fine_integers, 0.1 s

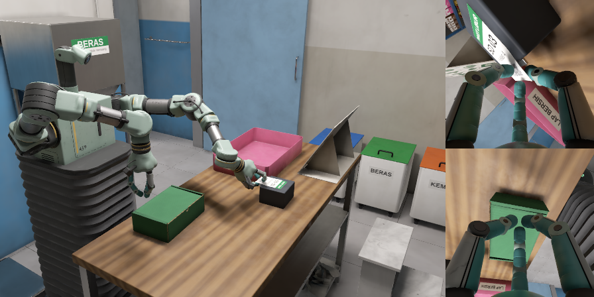R 468 -124 1042, 0 0 -100, -95 33 0, 8, tips 0 -12 147, 10 6 146, -10 6 147. L 684 342 935, 28 71 -64, -24 -60 -77, 19, tips 0 16 147, 15 -9 147, -16 -9 147. Base. Camera 1236 -998 1664, -44 81 -38, 88 48 1
46844,-12356,104175,18220,-25562,17,776,0,-1227,14696,979,568,14630,-1049,593,14653,68385,34197,93467,-22364,4251,-1987,1898,0,1644,14665,1543,-882,14674,-1591,-894,14667,0,0,0

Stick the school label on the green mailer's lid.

46846,-12376,104173,18223,-25566,16,834,0,-1262,14705,1060,611,14648,-1095,634,14667,68378,34167,93468,-22363,4252,-1984,935,0,1144,14665,1043,-583,14674,-1091,-694,14667,11,3,-1
